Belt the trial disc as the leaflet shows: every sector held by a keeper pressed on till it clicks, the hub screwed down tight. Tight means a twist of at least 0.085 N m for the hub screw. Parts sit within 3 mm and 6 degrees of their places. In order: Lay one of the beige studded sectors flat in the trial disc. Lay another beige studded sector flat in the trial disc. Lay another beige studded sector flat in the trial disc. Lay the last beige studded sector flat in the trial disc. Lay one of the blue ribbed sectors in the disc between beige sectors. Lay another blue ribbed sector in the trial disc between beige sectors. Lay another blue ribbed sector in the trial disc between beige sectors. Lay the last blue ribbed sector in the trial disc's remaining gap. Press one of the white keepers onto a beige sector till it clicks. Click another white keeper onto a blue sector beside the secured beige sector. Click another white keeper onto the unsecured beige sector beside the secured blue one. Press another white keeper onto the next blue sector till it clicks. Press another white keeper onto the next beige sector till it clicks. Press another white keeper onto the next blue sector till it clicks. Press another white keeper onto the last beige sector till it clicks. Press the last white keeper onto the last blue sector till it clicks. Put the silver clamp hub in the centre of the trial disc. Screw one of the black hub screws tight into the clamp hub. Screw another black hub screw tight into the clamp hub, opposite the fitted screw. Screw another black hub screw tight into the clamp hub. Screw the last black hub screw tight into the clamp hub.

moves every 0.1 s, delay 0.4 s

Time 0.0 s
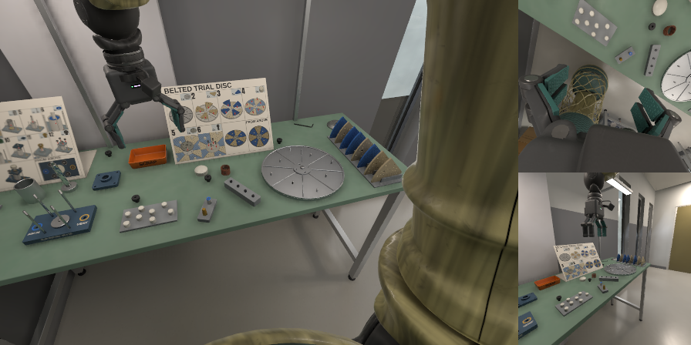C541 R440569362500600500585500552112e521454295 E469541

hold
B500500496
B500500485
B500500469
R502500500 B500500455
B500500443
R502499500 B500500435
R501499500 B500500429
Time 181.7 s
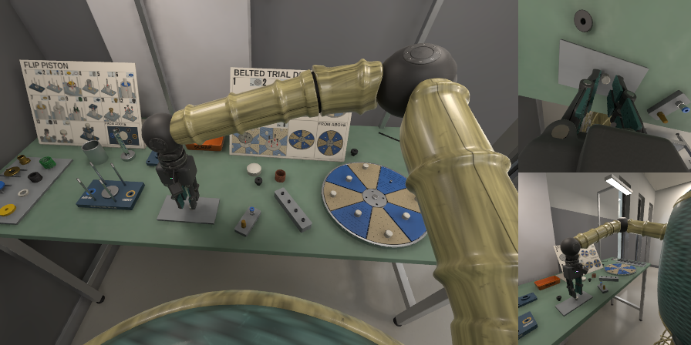C547 R449636353500600500600500493024e565546346 E517547

R501500499
hold
R501500500
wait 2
R500506500
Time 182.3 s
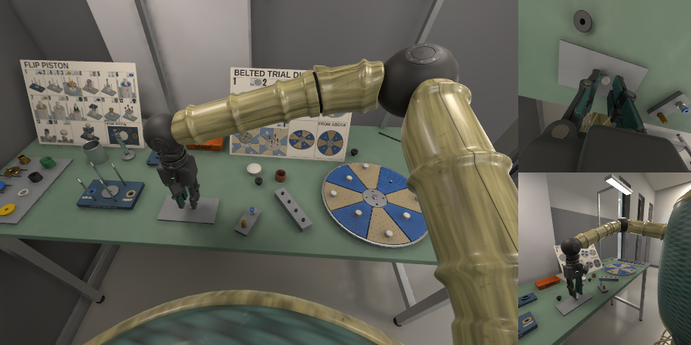C547 R449636353500600500600500493024e565546346 E517547

R500513500
R500516500e499510502
R500514500e500510502
R500508500
hold
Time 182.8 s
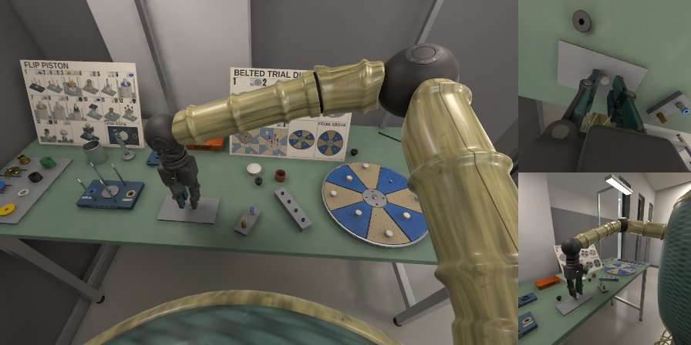C547 R449637354500600500600500493024e565547346 E517547

hold
hold
hold
R500500500500500500476
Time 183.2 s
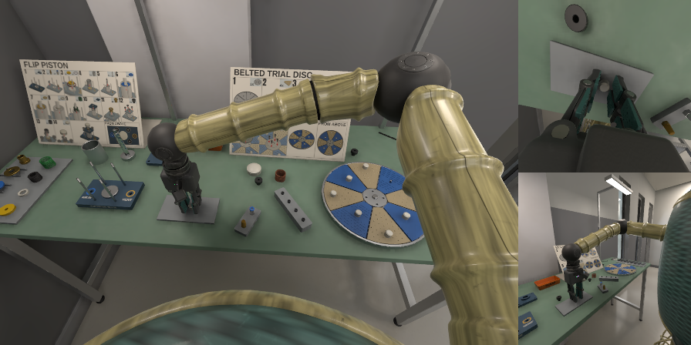C547 R449642354500600500600500493024e564550347 E517547

hold
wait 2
R500495499
R500486499
R507478501e510490497
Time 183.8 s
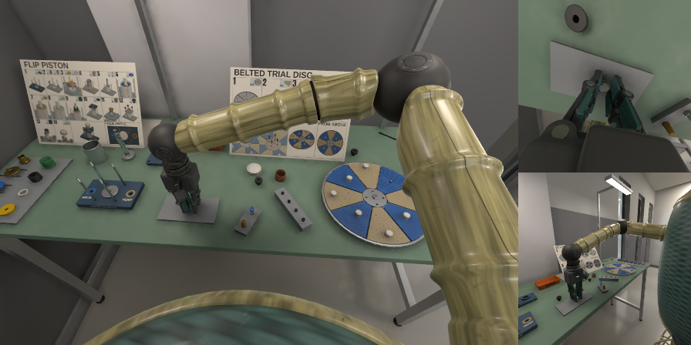C547 R449642354500600500600500493014e564550347 E517547

R518474503e522488495
R535479505e535489493
R552489508e550492490
R562498509e558497487
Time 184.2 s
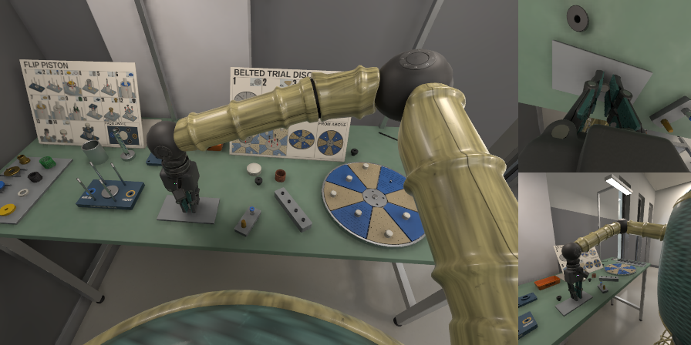C547 R450638353500600500600500493014e566547346 E517547

R565500510e560500484
R564500509e558499481
R564500509e557499478
R564500510e556499475
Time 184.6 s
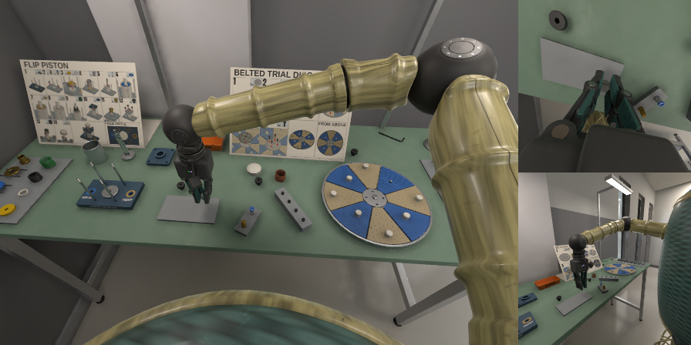C547 R467631356500600501600500493014e586543342 E517547

R565500510e553501473
R564500510e552502471
R564500510e549503469
R564500510e547503467
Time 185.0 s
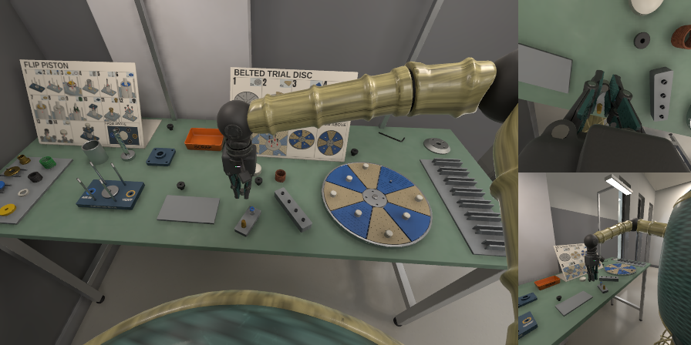C547 R495631360500600501600501493014e611543333 E517547

R564500509e545503465
R564500509e543505464
R564500510e539505464
R564500510e536506464
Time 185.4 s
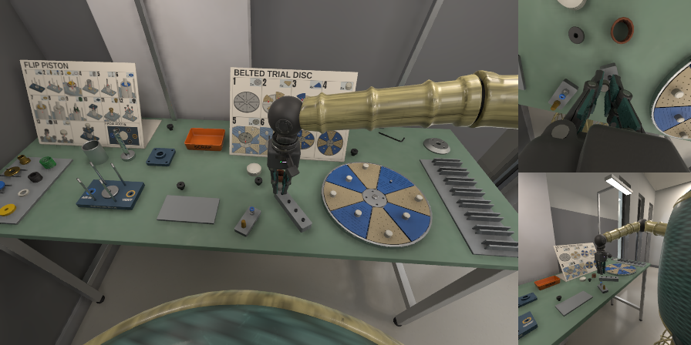C547 R522631365500600501600500493014e633545319 E517547

R563500510e532506465
R564500510500500500500e530505464
R564499510e527505465
R564499509e524505466
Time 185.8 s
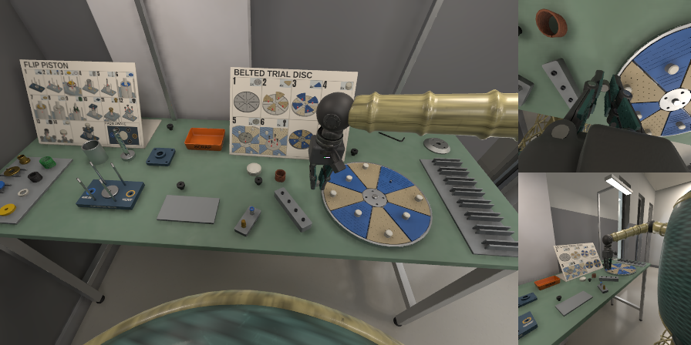C547 R554631370500600501600500493014e651547303 E517547

R564500510e520507470
R560501510e518507472
R554501509e514505477
R541505506e509506485
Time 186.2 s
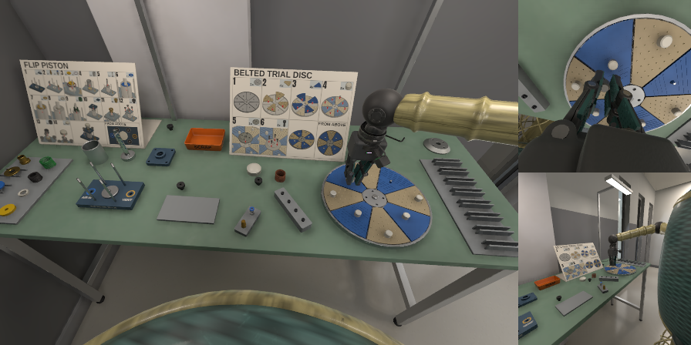C547 R578631373499600500600501493014e663550288 E517547

R522510503
R507511501
R501506501
hold
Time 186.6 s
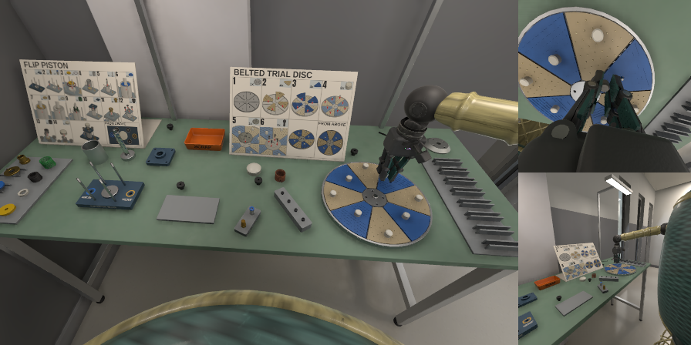C547 R605632378499600500600501493014e669553278 E517547

hold
hold
hold
hold
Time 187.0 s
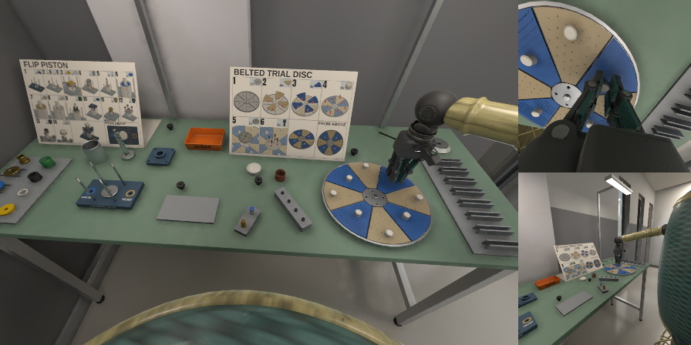C547 R607635378500600500600500493014e670554278 E517547

R498499500
hold
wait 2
R500501500
R499503500
